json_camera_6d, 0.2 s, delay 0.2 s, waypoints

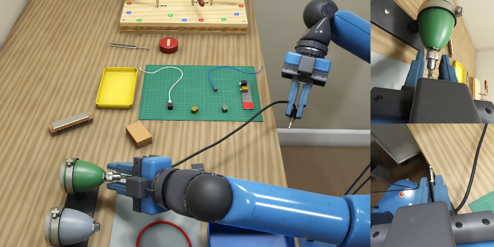R 237 -25 925, -28 96 -6, -93 -25 25, 11. L -131 100 810, -75 -7 65, 2 -100 -8, 27. Base. Camera 709, 0 -72 -70
{"right": {"position": [0.237, -0.025, 0.925], "rotation": [-0.228, -0.128, -0.965, -0.934, -0.253, 0.254], "gripper": 0.011}, "left": {"position": [-0.131, 0.100, 0.810], "rotation": [-0.656, 0.042, -0.754, 0.024, -0.997, -0.076], "gripper": 0.027}, "base": [0.000, 0.000, 0.000]}

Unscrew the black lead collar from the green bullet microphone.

{"right": {"position": [0.237, -0.026, 0.925], "rotation": [-0.241, -0.135, -0.961, -0.928, -0.259, 0.269], "gripper": 0.000}, "left": {"position": [-0.131, 0.100, 0.809], "rotation": [-0.643, -0.487, -0.591, 0.024, -0.785, 0.619], "gripper": 0.027}, "base": [0.000, 0.000, 0.000]}
